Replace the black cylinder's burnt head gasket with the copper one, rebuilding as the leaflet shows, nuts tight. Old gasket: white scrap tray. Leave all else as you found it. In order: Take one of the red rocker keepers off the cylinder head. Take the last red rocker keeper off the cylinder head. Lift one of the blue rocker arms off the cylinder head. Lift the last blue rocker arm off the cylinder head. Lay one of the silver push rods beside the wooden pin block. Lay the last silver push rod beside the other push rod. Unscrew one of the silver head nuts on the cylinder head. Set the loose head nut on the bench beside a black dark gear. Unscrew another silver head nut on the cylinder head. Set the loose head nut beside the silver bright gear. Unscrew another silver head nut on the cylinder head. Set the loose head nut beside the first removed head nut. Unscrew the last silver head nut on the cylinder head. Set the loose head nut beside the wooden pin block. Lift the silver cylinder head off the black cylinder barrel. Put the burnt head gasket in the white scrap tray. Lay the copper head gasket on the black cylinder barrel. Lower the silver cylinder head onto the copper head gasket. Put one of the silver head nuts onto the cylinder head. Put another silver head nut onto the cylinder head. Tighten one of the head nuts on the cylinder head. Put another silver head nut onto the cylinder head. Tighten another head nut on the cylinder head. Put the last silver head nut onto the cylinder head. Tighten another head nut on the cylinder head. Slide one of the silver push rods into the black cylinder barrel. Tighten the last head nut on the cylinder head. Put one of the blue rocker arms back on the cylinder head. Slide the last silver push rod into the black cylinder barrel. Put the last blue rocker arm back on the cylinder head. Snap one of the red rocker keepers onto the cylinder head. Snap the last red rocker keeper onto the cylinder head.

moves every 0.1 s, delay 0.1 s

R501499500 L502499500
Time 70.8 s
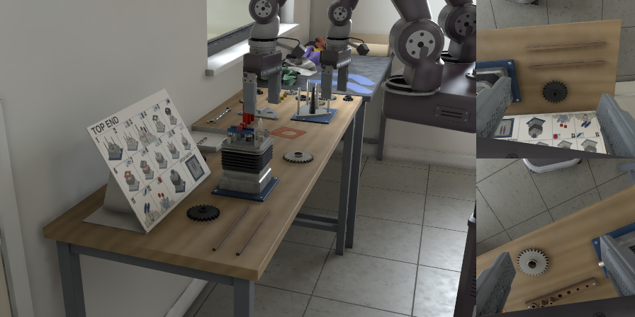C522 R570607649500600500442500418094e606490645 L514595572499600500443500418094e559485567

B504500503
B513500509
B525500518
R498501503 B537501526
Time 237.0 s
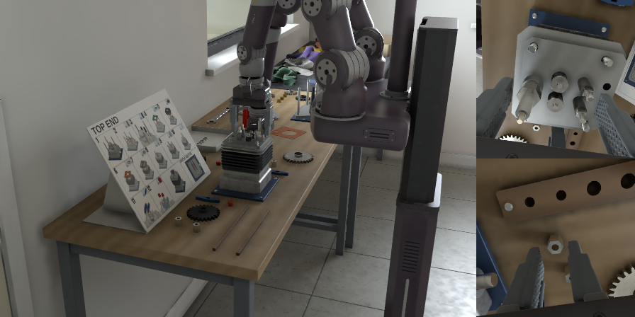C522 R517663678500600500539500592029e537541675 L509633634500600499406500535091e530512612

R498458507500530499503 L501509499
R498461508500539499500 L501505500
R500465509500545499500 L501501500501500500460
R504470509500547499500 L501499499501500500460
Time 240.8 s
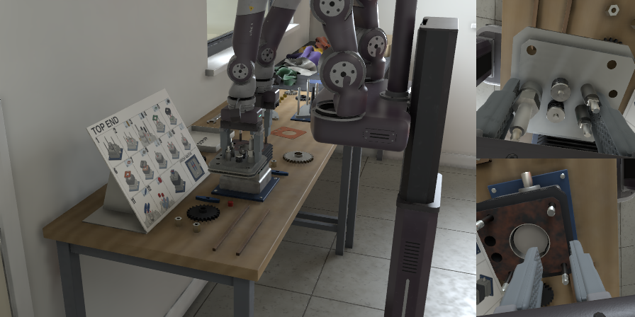C522 R516632632500600500593500464032e553519648 L502635582501600501406501535077e522509582

L512542476
L510545484e461546479
L508545490
L505534495
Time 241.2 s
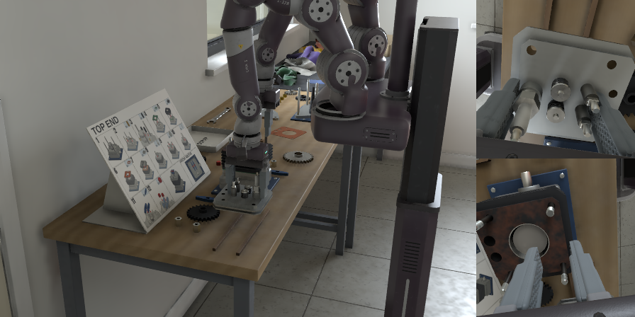C522 R516632632500600500593500464032e553518648 L506655572501600500406501535077e505525572

L504522499
L503513500
L504509501
L502503501
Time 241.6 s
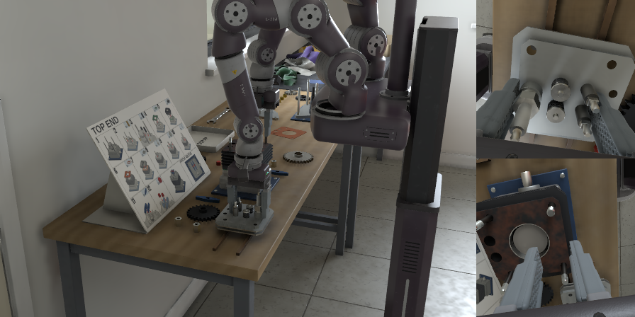C522 R516632632500600500593500464032e553518648 L506666571501600500406501535077e498539570

hold
L501498500
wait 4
R501499502
hold
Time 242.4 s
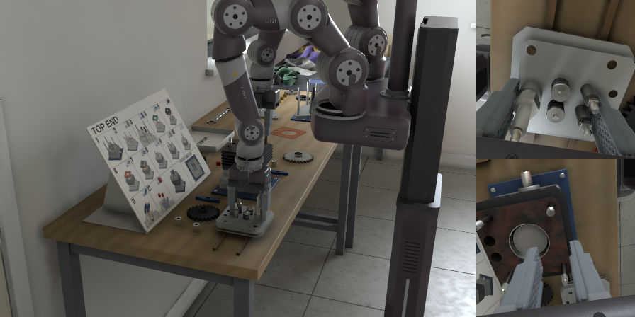C522 R516632632500600500593500464032e553518648 L506667571500600500406500535077e497541570

hold
hold
R502511500
R502522499
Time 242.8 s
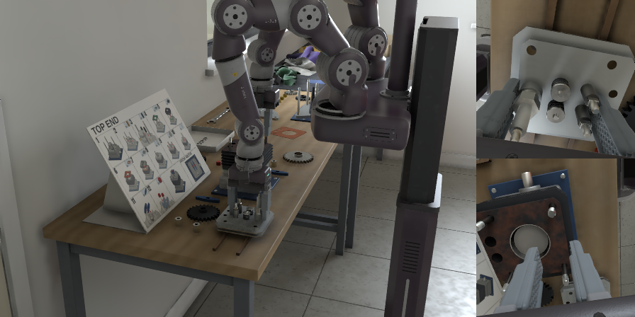C522 R516633632500600500593500464032e553518648 L506667571500600500406500535077e497541570

R501523499500499500500
R501519500
R502515501500500500500
R502510501
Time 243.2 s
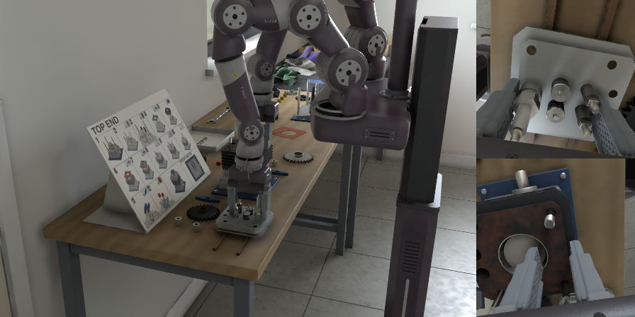C522 R516643632501600500594500465032e548525646 L506667571500600500406500535077e497540570

hold
R501501501
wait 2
R501499501
R501497501
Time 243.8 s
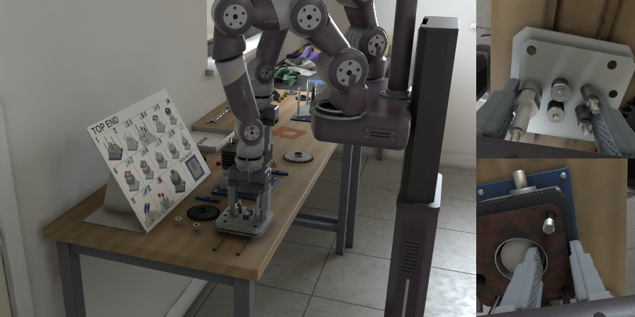C522 R516644632501600500594499465032e547526645 L506667571500600500406500535077e497541570

hold
hold
hold
R501499501500500500468
hold
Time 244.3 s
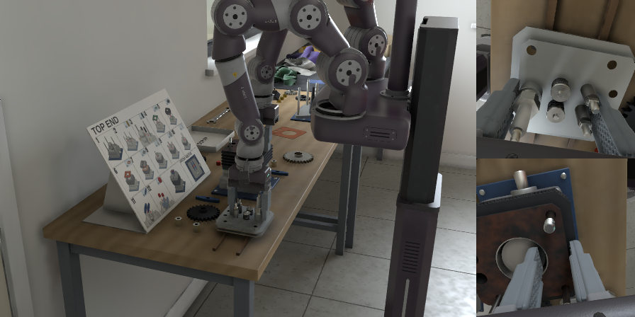C522 R516644632500600500594500465032e547526645 L506667571500600500406500535077e497541570

hold
R501499500
hold
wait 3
R501497500
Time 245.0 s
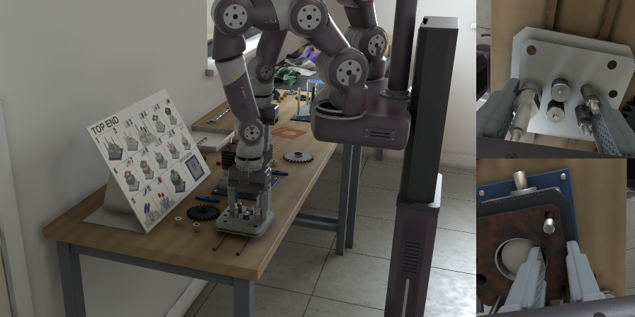C522 R516644632501600500594499465026e547526645 L506667571500600500406500535077e497541570

R501496500
R501493500
R501491500
R501487501
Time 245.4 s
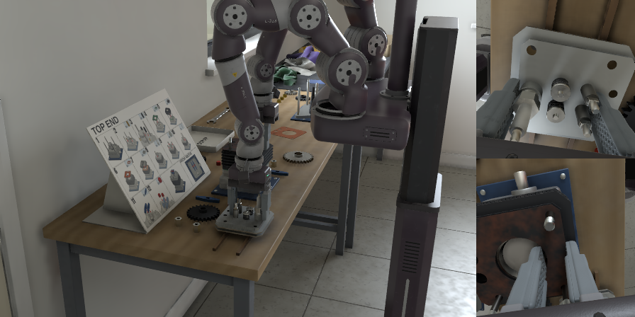C522 R516642632501600500594499465024e548525646 L506667571500600500406500535077e497541570

R501484501
R501483500
R501482501
R500481504
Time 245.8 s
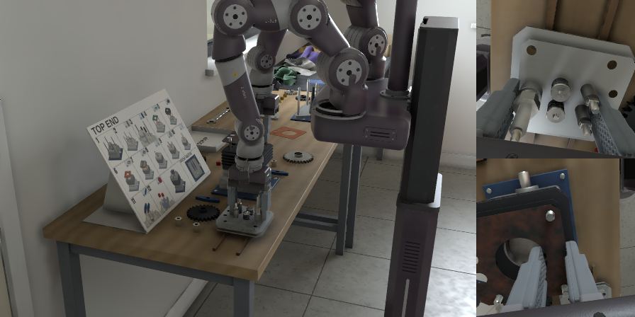C522 R516636632501600500594500465024e550521647 L506667571500600500406500535077e497541570

R497481508
R491483519
R485486531
R481492540
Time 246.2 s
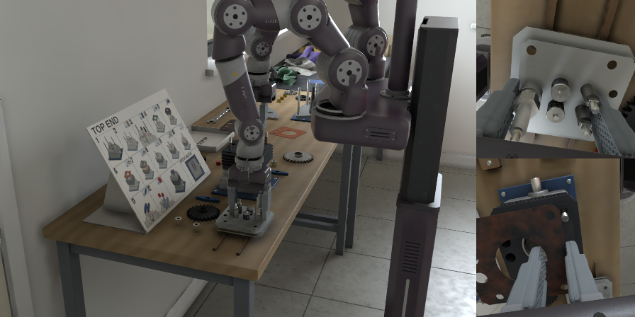C522 R513628638501600500594499465024e553517651 L507667571500600500406500535077e497541570

R479499544
R478504545
R477508545
R478512545
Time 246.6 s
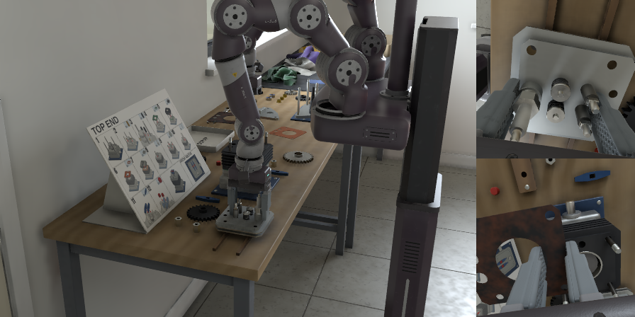C522 R503629657501600499594499465024e549518660 L506667571500600500406500535077e497541569

R479515544
R480518543
R480520542
R480522541
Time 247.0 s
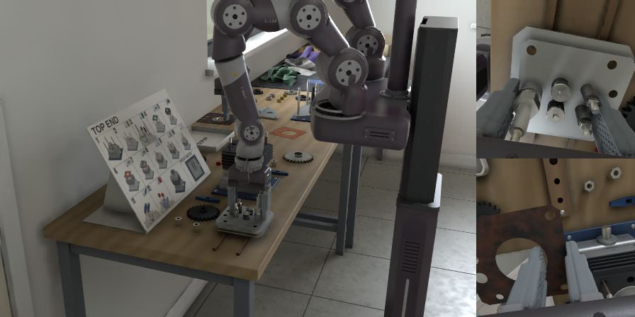C522 R494636675501600499594498465024e540525670 L506667571500600500406500535077e497540569

R480523541
R480522541
R481522541
R480522542
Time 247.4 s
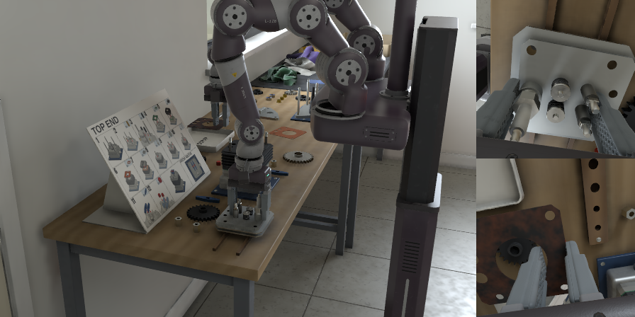C522 R486646693502600500594498465024e532536680 L506667571500600500406500535077e497540569

R480521542
R481520540500500502500
R482519537
R486515531
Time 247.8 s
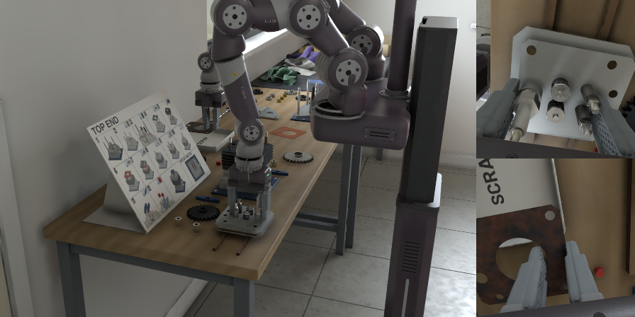C522 R477655711501600499594499465024e527550691 L506667571500600500406500535077e497540569

R490510522
R495505512
hold
hold
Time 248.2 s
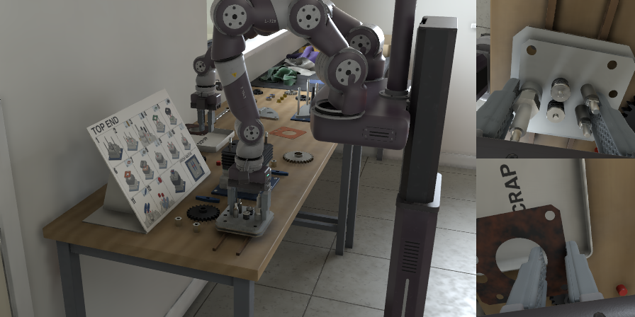C522 R473659719500600500594500465024e525560697 L506667571500600500406500535077e497541569

hold
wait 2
R501499499
hold
hold
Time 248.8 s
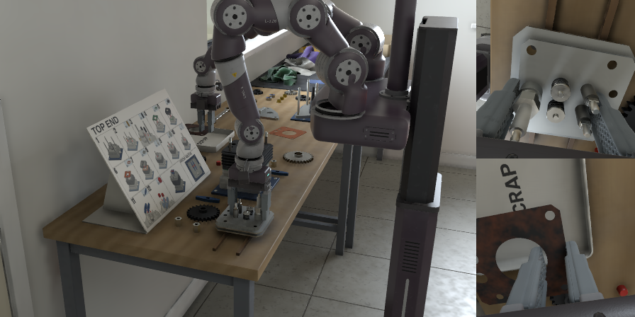C522 R473659719500600500594500465024e525560696 L507667571500600500406500535077e497541569

hold
R505502509
R510506518
R512510522
R512512521
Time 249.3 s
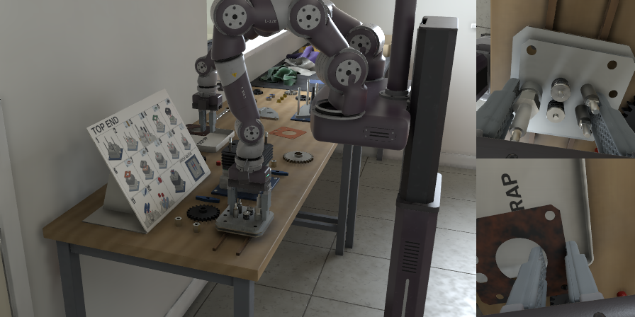C522 R475660723500600500594500465024e525561699 L506667571500600500406500535077e497540569

R510515516
R507518511
R504519505
R502517502
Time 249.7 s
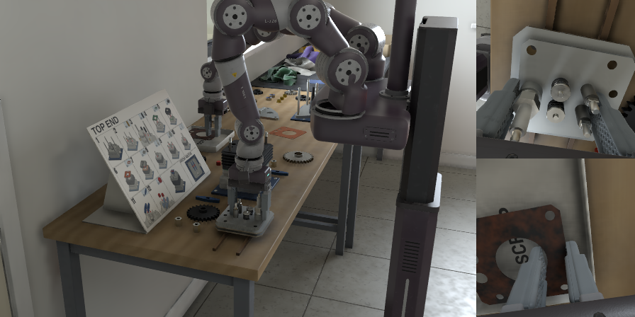C522 R479668730500600499594499465024e527567703 L507667571500600500406500535077e497541569

R501513500
R501509500
hold
R501500500
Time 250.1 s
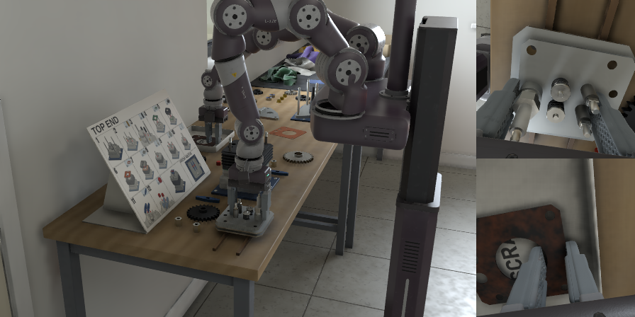C522 R479674730500600500594500465024e527573704 L506667571500600500406500535077e497541569

hold
hold
R501500500500501500510
R501500500500501500507
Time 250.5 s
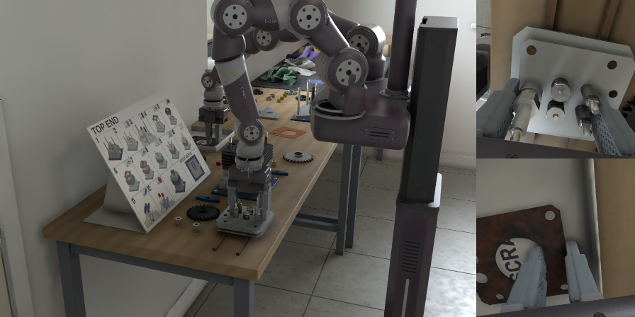C522 R479674730500600500594500465027e527573704 L507667571500600500406500535077e497541569

R501500500500500500500
hold
hold
hold
R501493499
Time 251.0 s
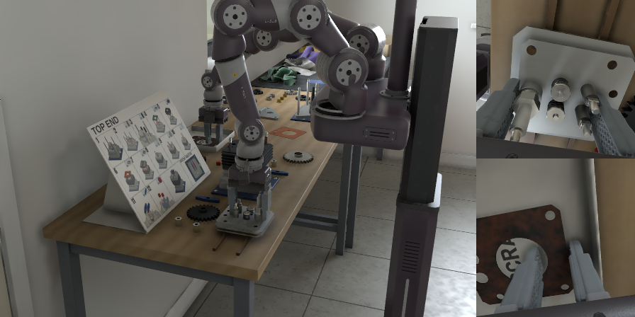C522 R479674730500600500593500464031e526574704 L507667571500600500406500535077e497541569

R501481499
R504471501
R508467504500502500500
R517469510500504500500
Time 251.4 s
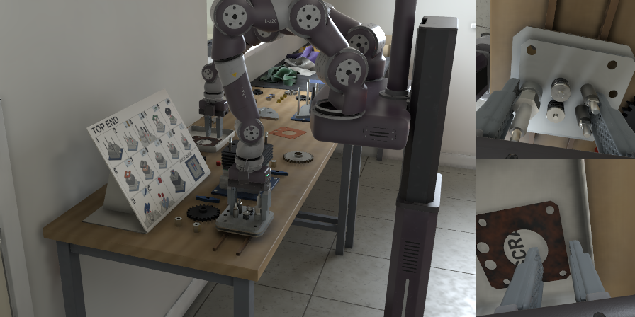C522 R480666731500600500593500464031e527567703 L506667571500600500406500535077e497541569

R528474518500505500500
R537481524500505499517
R541486526500504499500
R542491526499504500500
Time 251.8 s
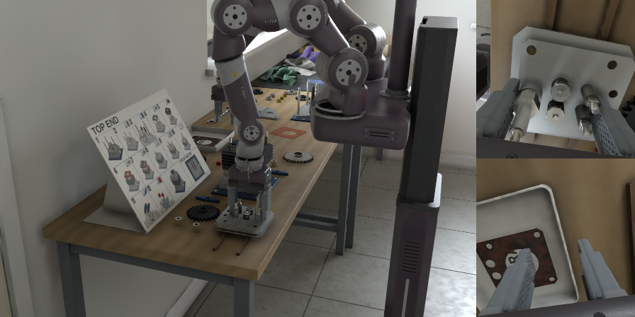C522 R493656738500600501591500458048e534553707 L507667571500600500406500535077e497541569

R543494527500505500500
R543497528500505499500
R543499527500505499500
R542500527500505500500
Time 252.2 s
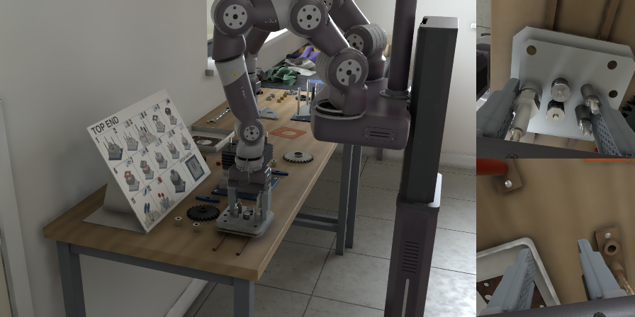C522 R511654750499600500587500451048e544546715 L507667571500600500406500535077e497541569

R542501527501504500500
R542500527501505499500
R543500527500505499500e525502514 Le499498501
R539499524500505500500
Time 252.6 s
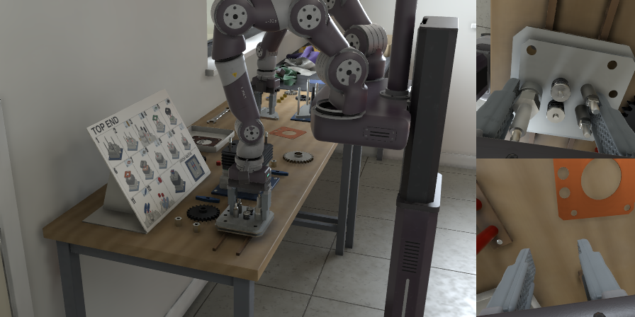C522 R530654761499600500583501445048e554545722 L507667571500600500406500535077e497541569

R531498520501505500500
R520499512501504499500
R509499505
hold
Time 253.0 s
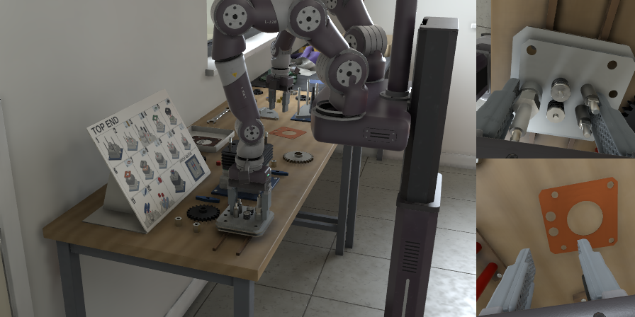C522 R541654768499600500580501440048e562545726 L507667571500600500406500535077e497541569

R500499499500500500500
hold
hold
R504511501500501500500
R506523502
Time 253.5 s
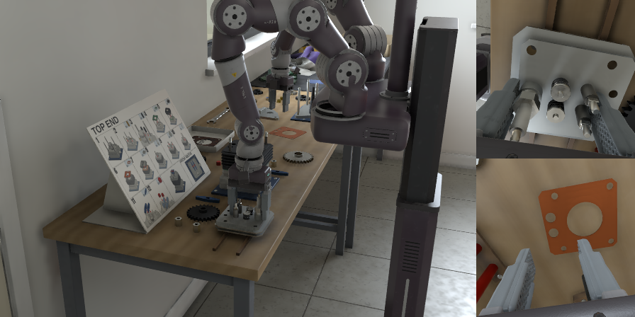C522 R541654768500600500580501440048e562545726 L507667571500600500406500535077e497541569

R505530502
R502532501
R501530499
R501525499
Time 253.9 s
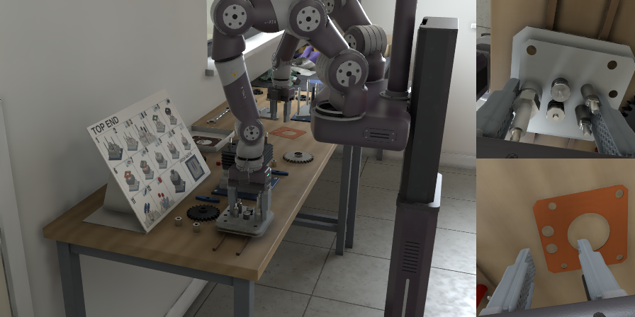C522 R542667769500600500579500439048e562555730 L507667571500600500406500535077e497541569

R502518499
R502512499
R501506499
hold
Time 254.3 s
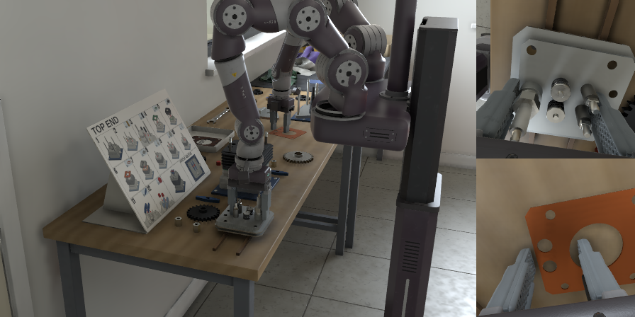C522 R543675769500600500579500439048e561562731 L507667571500600500406500535077e497541569

R500502500500500501460
R500502500500500501460
R501502500500500501461
R501502499
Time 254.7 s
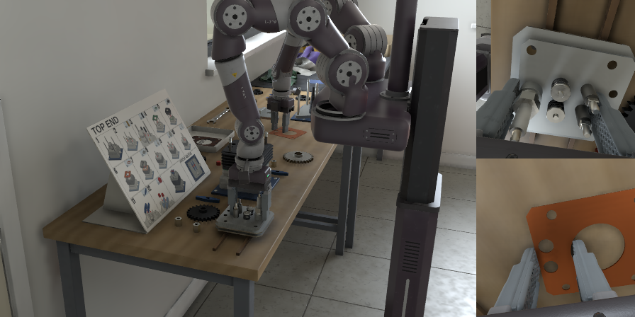C522 R543675769500600500579500439038e561562731 L507667571500600500406500535077e497541569

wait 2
R501500499
R501498499
R501495499
R501490499
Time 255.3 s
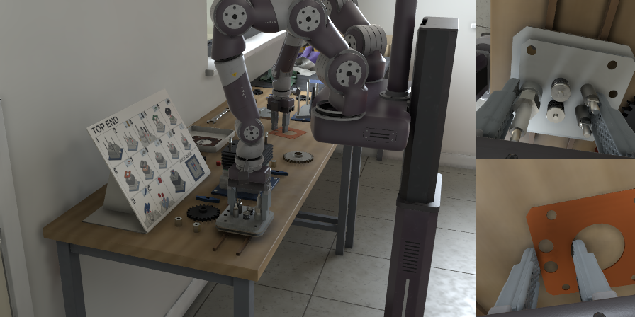C522 R543675769499600500579501439038e561562731 L507667571500600500406500535077e497541569

R500482498
R499475495
R496469484500499499500
R492467471500497499500
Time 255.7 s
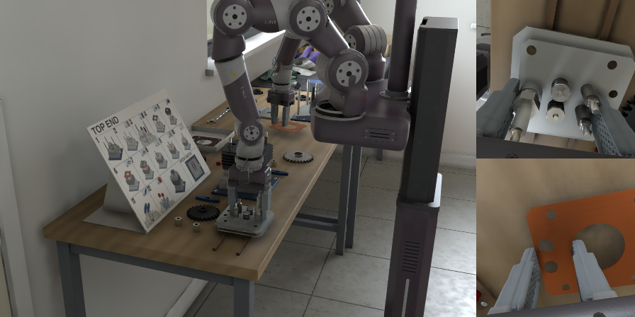C522 R542667767499600501579501439038e562556730 L507667571500600500406500535077e497541569

R488470461
R487474456499497500500
R486477454499497500500
R486479452499497500500
